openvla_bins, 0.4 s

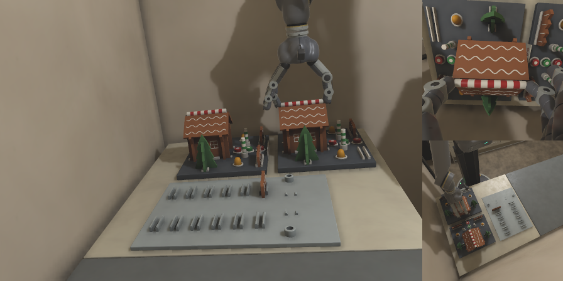R 255 -121 1187, 12 94 32, -98 6 19, 115, tips 0 -73 176, 30 95 176, 0 65 178, -30 96 176. Base. Camera 446, -13 -94 -30

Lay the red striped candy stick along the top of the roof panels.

128 128 128 128 128 128 196 128 117 129 128 127 129 128 146 130 128 126 129 128 128 128
